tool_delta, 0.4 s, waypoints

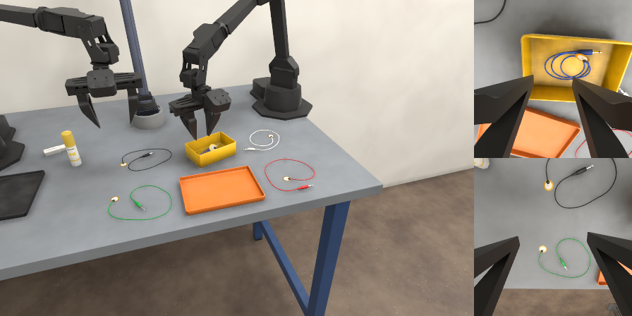R -288 312 654, -2 100 1, 94 2 33, 66. L -99 391 732, 1 100 -1, 81 0 59, 38. Camera 1316, -1 54 84, 100 2 0

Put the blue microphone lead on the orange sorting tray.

R500500500500500500500 L501502559500502502500
